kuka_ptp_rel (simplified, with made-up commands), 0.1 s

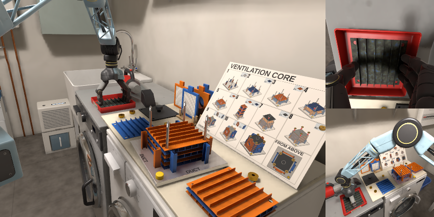R joints -18 53 17 82 -19 48 60, 747 378 28, 0 -1 -100, 95 -31 1, 114, tips 0 -70 176, 30 66 178, 0 67 178, -30 67 178. Torso joints 528. Base. Camera 92 -519 402, 71 60 -36, 65 -76 3

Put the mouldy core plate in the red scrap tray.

GRIP(99.0)
SET_thumb({thumb_x 0.0, thumb_y -13.7, thumb_z -1.2})
SET_index({index_x 0.0, index_y 7.7, index_z -0.6})
SET_middle({middle_x 0.0, middle_y 7.7, middle_z -0.6})
SET_ring({ring_x 0.0, ring_y 7.1, ring_z -0.6})
